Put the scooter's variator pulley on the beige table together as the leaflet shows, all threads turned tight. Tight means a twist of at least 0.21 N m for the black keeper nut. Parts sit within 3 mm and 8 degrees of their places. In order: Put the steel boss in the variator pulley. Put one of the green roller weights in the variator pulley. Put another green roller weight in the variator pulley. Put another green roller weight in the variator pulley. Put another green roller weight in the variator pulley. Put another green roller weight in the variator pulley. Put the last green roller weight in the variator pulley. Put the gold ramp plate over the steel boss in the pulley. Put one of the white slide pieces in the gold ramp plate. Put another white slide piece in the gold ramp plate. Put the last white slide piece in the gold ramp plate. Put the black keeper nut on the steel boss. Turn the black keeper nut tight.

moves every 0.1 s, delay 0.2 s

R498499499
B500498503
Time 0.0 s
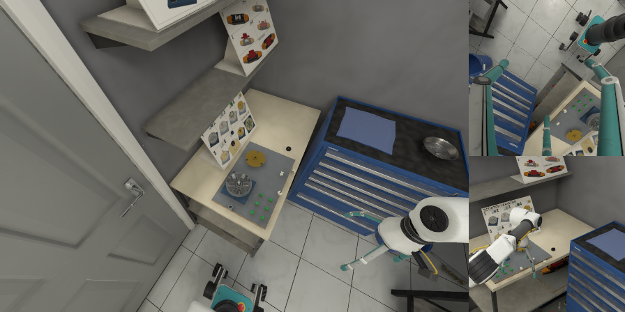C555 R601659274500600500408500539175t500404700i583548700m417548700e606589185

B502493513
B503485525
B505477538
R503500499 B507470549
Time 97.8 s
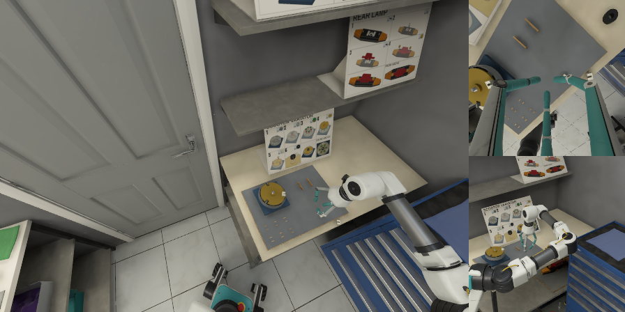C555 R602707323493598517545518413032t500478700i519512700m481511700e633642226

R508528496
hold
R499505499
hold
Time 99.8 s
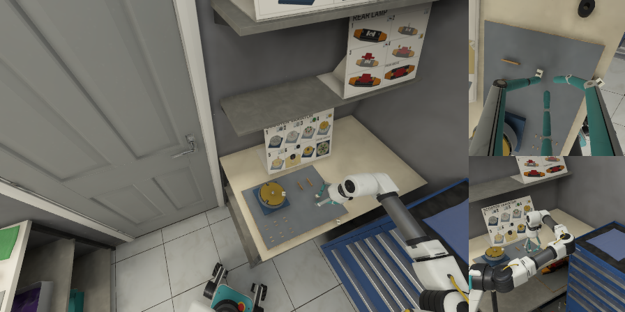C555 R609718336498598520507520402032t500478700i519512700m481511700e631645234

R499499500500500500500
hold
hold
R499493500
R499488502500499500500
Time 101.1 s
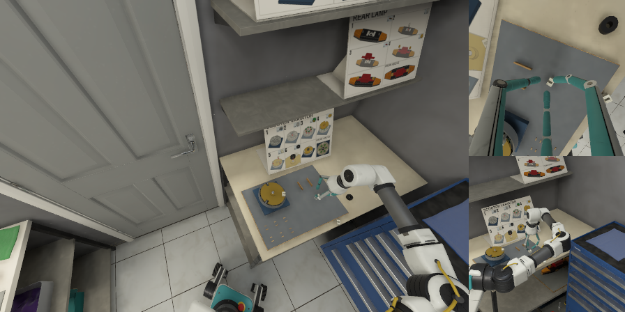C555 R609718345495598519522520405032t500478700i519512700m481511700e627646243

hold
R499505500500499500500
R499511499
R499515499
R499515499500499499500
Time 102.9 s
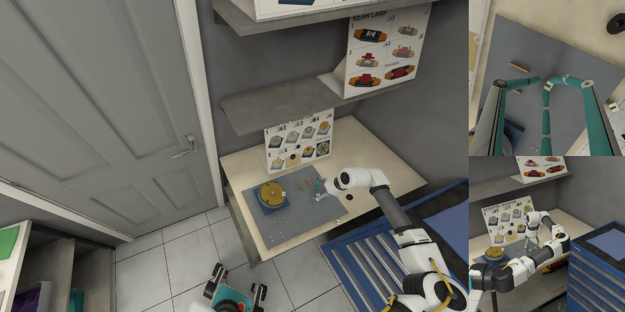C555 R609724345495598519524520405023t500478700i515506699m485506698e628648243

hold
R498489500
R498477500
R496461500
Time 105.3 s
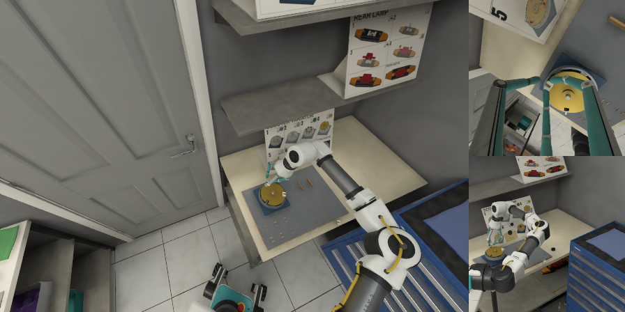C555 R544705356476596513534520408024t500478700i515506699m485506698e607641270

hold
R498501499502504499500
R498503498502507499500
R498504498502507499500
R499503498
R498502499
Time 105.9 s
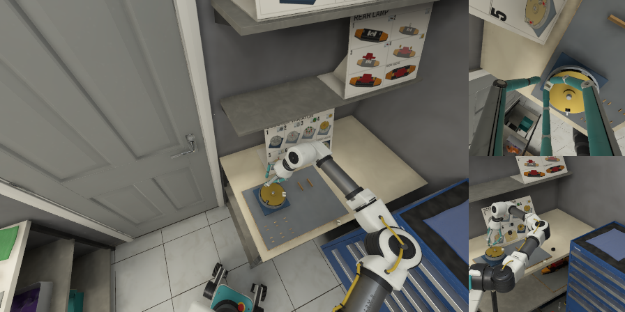C555 R544706356477596515530522407024t500478700i515506699m485506698e608640269

R497501499
hold
R496500498
R496500498502500496500
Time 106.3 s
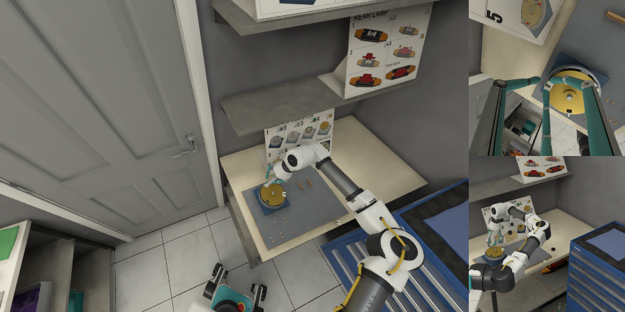C555 R544707355478596516528522406024t500478700i515506699m485507698e608640269

R495501498503500493500
hold
hold
hold
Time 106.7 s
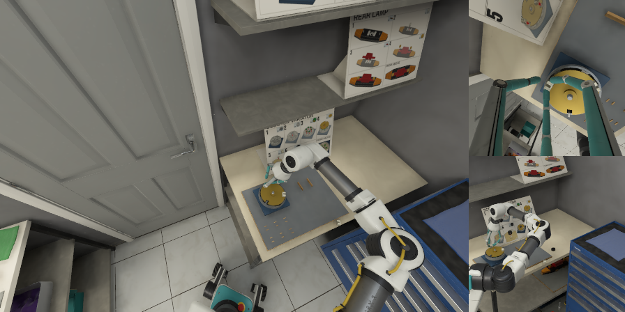C555 R543707355482597518528523407023t500478700i515506699m486507698e607638269

hold
hold
R498499499501500499500
R498500499501500498500
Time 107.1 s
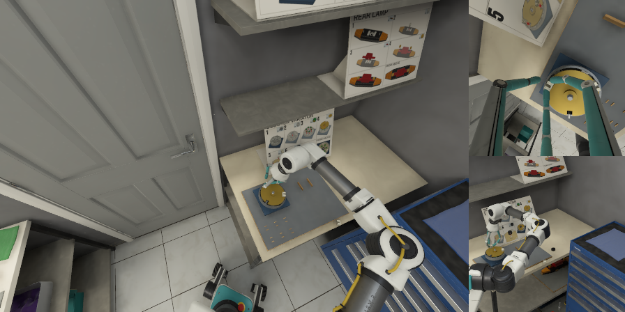C555 R543708355484597519529523407024t500478700i515506699m486507698e607638269

R498501499
hold
R499501500500500498500
R500501500501500498500
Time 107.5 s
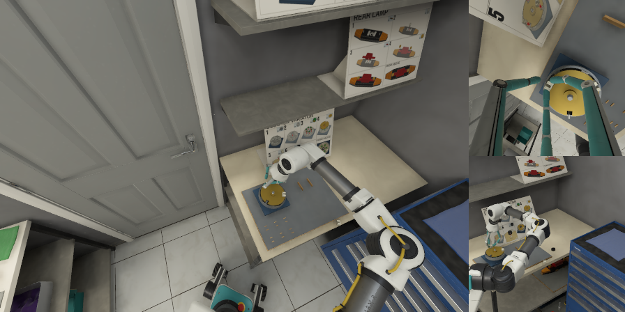C555 R543708355485597519529523407024t500478700i515506699m486507698e607638270

R499500499502500496500
R498500499502500495500
R497500498502500494500
R496501497502500494500
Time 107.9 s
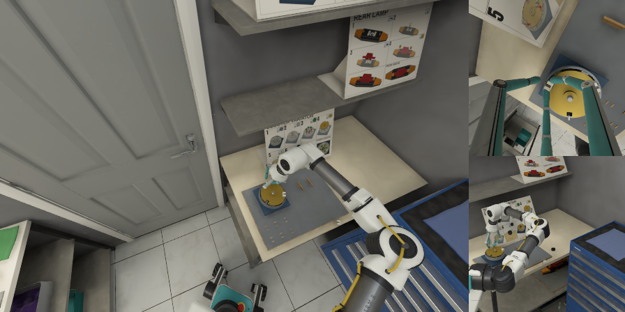C555 R544708355488597520530523407024t500478700i515506699m485507698e606637270

R497501497
hold
hold
hold
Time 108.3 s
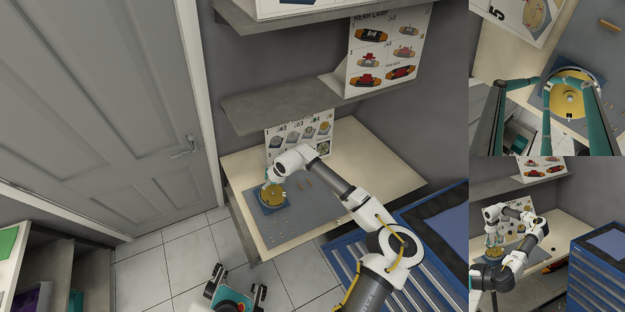C555 R543709355493597522531523408024t500478700i515506699m485507698e605635270

Ri504502500m496503500
Ri503502499m496502499
Ri503502499
Ri505503500m496503500
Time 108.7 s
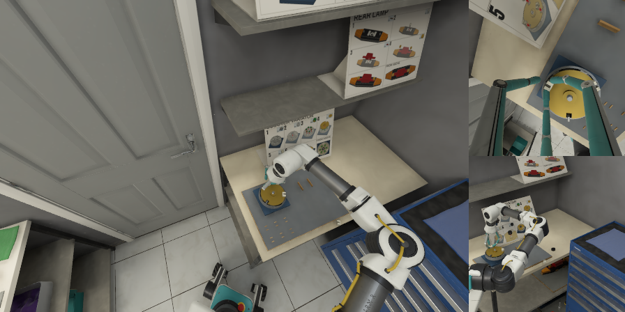C555 R543709355493597522531523408026t500478700i516507698m483508698e605635270

Ri504504501m497503502
Rm499502502
Ri500502501m500501501
Ri500501501m500501502
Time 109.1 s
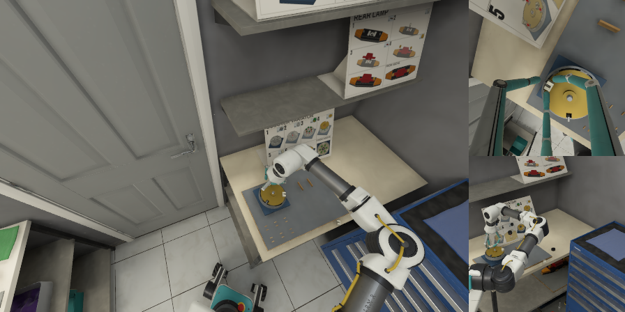C555 R543709355493597522531523408034t500478700i521511698m479511698e605635270

hold
Rm500502501
Rm499502501
Rm498503500
Rm497503500
Rm497504500
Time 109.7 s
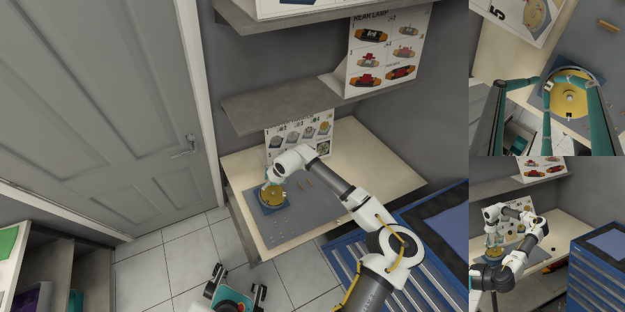C555 R543709355493597522531523408034t500478700i521512700m480511700e605635270

R499499499i498499500m501499500
R502491497500499499500m502499501
R509483494500496499500i498499500m503498501
R525481486500491499500m502499500
R542485476500485499500m500500499
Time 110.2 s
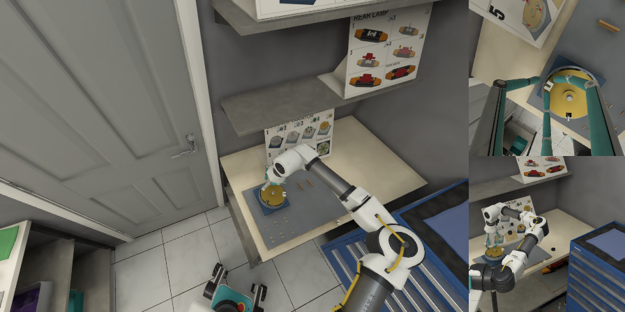C555 R544708354494597522532523408033t500478700i519511699m480512700e606634269

R556492469500480498500e540507456
R564496465500477498500i501500500e542510450
R566497464500475497500e539512449
R567498463500475497500e536514448
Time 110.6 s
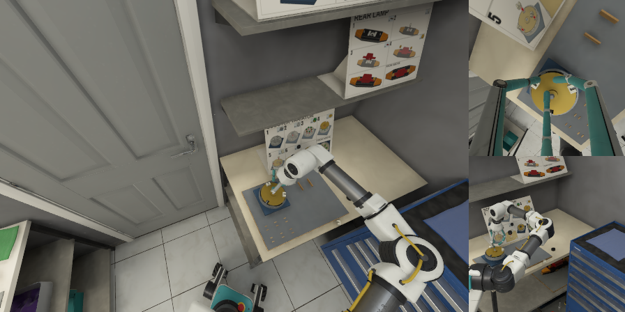C555 R557704347492597521546523414032t500478700i519511699m481511699e617635257

R567499463500475498500e533515446
R567499463500475498500
R567499463501475498500
R568499463501475498500
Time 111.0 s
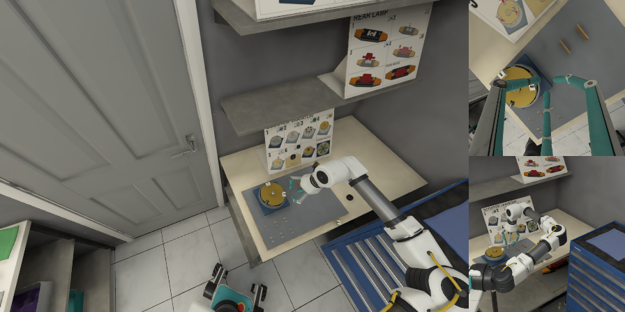C555 R578703336488597519568522430032t500478700i520511699m481511699e627639240

R568499463501475498500
R568499463501475498500
R567499463501475498500e511510458
R566503464502476498500
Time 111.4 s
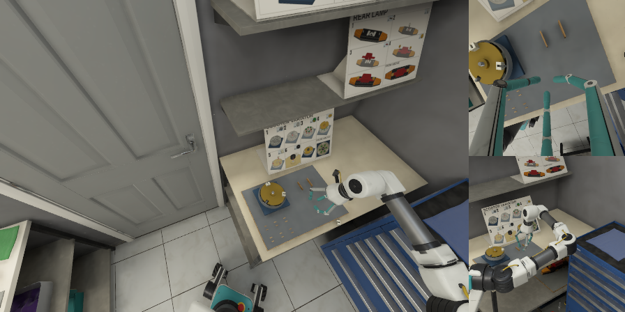C555 R599703325485597517585521451032t500478700i520511699m480511699e633644225

R558518468502479499500
R547535474501483499500
R531546482500488499500
R517546490500493499500
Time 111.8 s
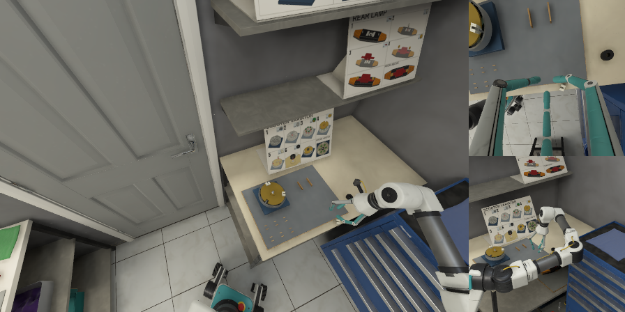C555 R620707315482597515594521474032t500478700i520511699m480511699e636649214

R506532495
hold
R499505499
hold
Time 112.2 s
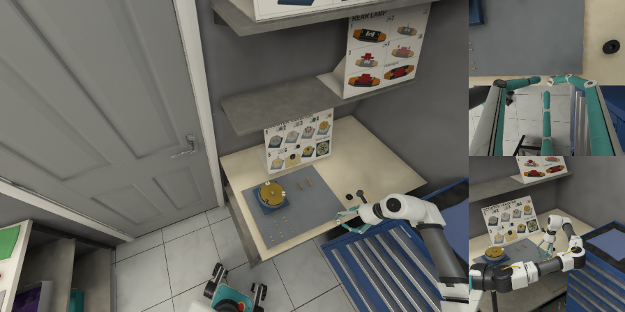C555 R625720311481597513596521482032t500478700i520511699m480511699e636653212

hold
hold
R499492499500501499500t500504500i496498500m503498501
R499486499499503499500
R498485499496511497500t500501500i499500500m501500500
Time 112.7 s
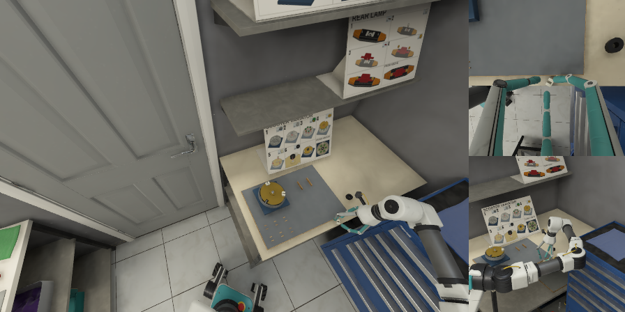C555 R626721311482597514596521482032t500478700i520511699m481511699e636653212

R497489498492519495500t500506498i494497498m506497498
R496494497488528492500t500501500i499500500m502499500e497486518
R497499496487533490500
R497505496488531490500i502501501
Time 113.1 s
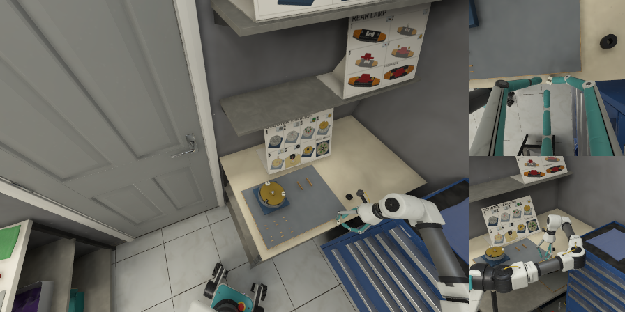C555 R626718311486598511594516469020t500484699i514508698m486508699e636651214

R498511496491525491500m499500500
R498510498495516494500
R499506498
hold
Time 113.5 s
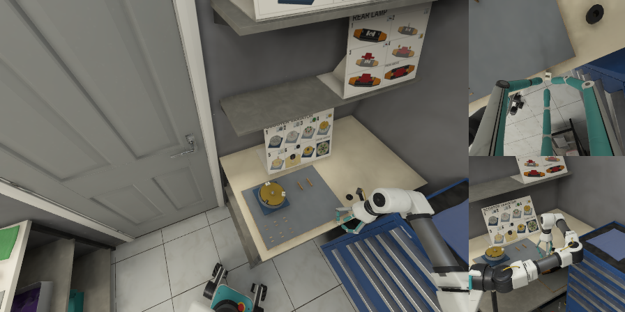C555 R626719308498600501580502440023t500482700i515509699m485509700e635647219

hold
hold
hold
R498506500
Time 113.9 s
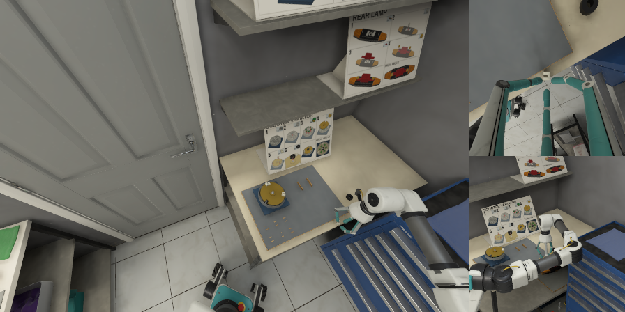C555 R626721308500600500577500436023t500482700i515509699m484509700e635647219

R498513500
R498519500
R499519500
R499513499
hold
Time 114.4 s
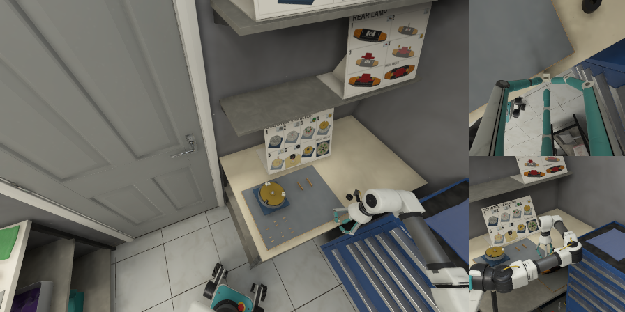C555 R626725308500600500577500437023t500482700i515509699m484509700e635649219

hold
hold
hold
Rt500504500i496497500
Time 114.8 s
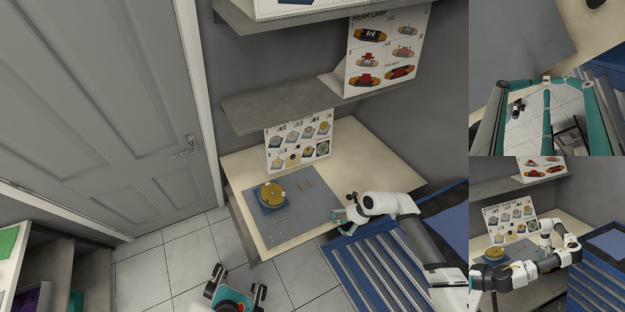C555 R626728308500600500577500437023t500482700i515509699m484509700e635650219

Rt500508498i492495497
Rt500508498i492496497
Rt500509497i492495497
Rt500509497
Ri494493497
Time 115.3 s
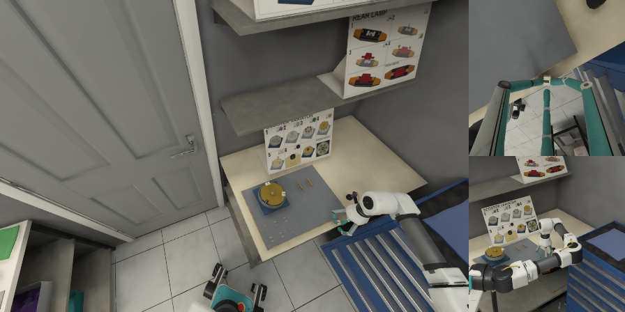C555 R626728308500600500577500437017t500487699i510509698m484509700e635650219

Rt500506498i494491497
hold
hold
R498487500
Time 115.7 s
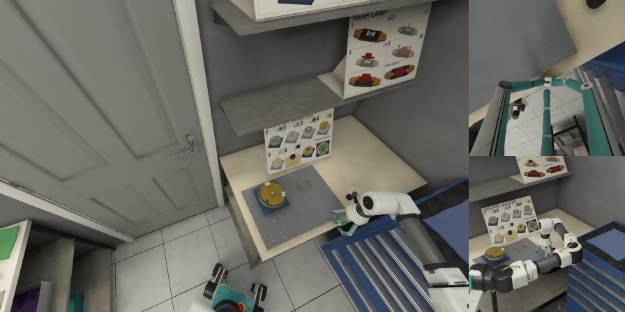C555 R626728308500600500577500437016t500489698i510510698m484509700e635650219

R496475501
R486464507
R474464513
R464481520
R462504521e493497528
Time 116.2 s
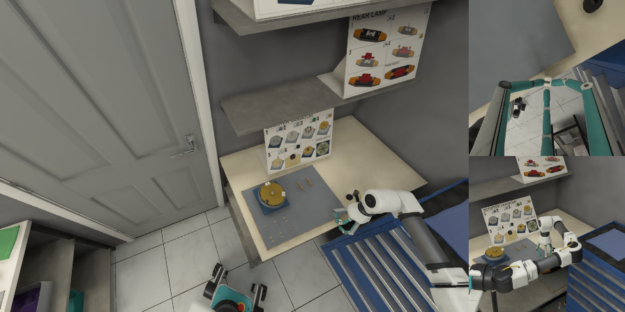C555 R624721309500600500577500436016t500489698i510510698m484509700e634647221

R471519516
R482524509
R492517502
hold
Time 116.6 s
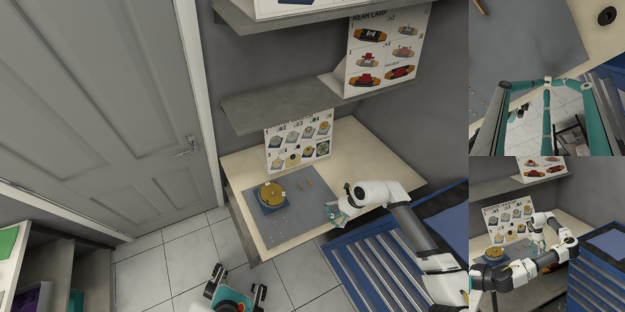C555 R614721315500600499577499437016t500489698i510510698m484509700e633646228

R499503499
hold
hold
hold
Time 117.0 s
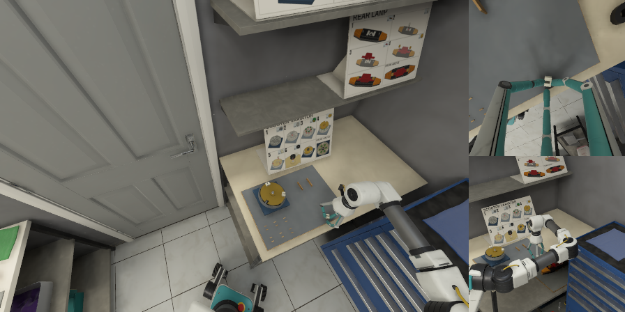C555 R613725315500600500577500437016t500489698i510510698m484509700e633648228

Rt500496499i504502499
Rt500497499i503502499
Rt500497499i503502499
Rt500495500i505503500
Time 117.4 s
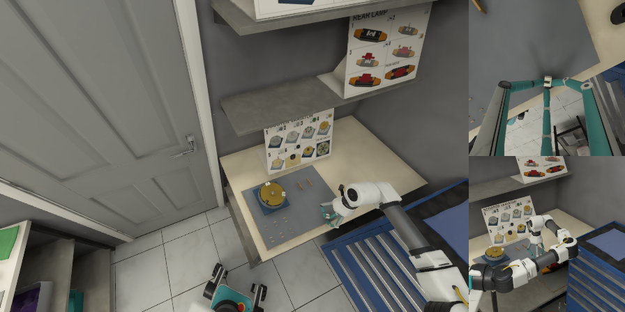C555 R613725315500600500577500437019t500486698i512510698m484509700e633648228

Rt500492502i508502502
Rt500493502
Rt500496501i503500501
Ri501499501
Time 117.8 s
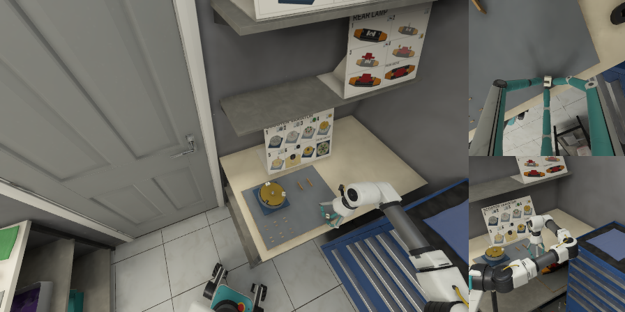C555 R613725315500600500577500437029t500479699i519513699m484509700e633648228

hold
hold
R498490500t500501501i498499500m496503500
R498481500500498500500
R497475502500491500500t500501500m497502500
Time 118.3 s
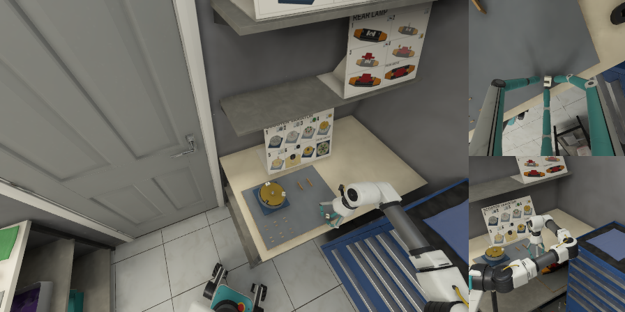C555 R613724315500600500577500437032t500476699i521512700m483509700e633647228

R497476503500482500500
R495483505500472500500
R495490507500465500500
R495497506500466500500
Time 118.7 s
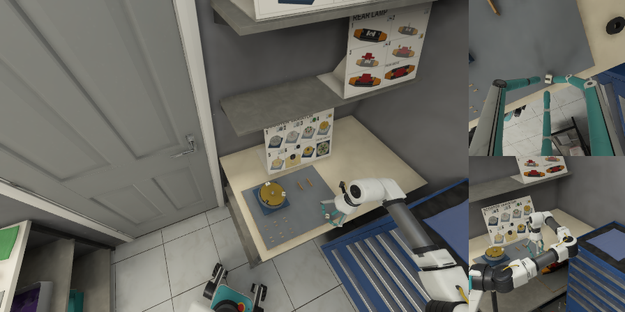C555 R613718316500600500586500449032t500478699i519512700m480511700e632645229

R495502506500470500500
R496503504500480499500
hold
hold
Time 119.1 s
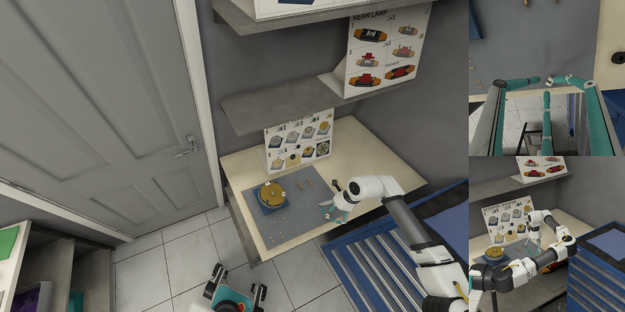C555 R611718318500600500598500480032t500478699i519512700m480511700e632646231

R499499499500499500500
hold
hold
R500504498500505500500
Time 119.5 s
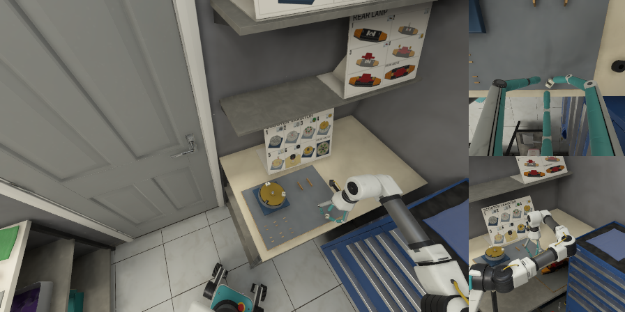C555 R611718318500600500599500484032t500478699i519512700m480511700e632646232

R500509497500510500500e501502497
R500515497
R500516498500506500500
R499512498
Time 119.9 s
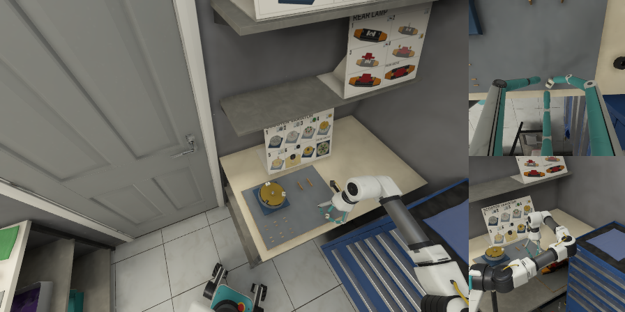C555 R612721318500600500597500477032t500478699i519512700m480511700e632647231

hold
hold
hold
hold
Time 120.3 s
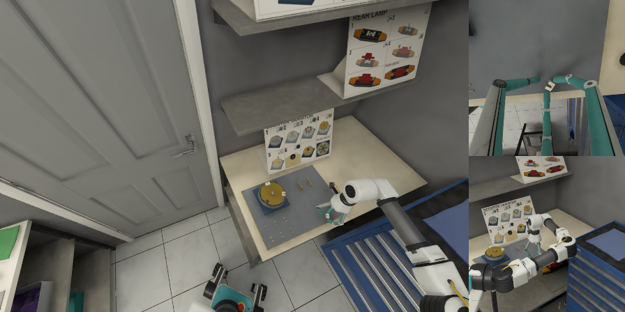C555 R612724318500600500597500475032t500478699i519512700m480511700e632648231

Ri492495498m508495498
hold
Ri492495497m508495497
Ri492496497m508497497
Ri492498498m508498498
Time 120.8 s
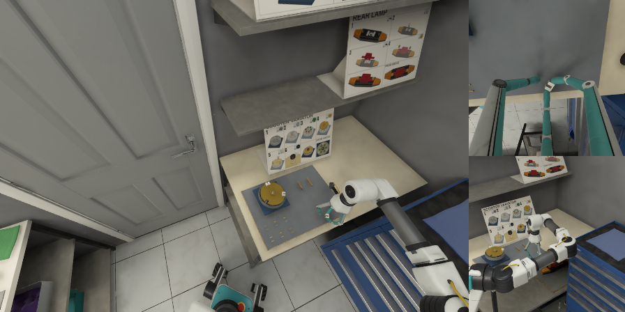C555 R612724318500600500597500475025t500478699i515508699m485507699e632648231

hold
hold
hold
hold
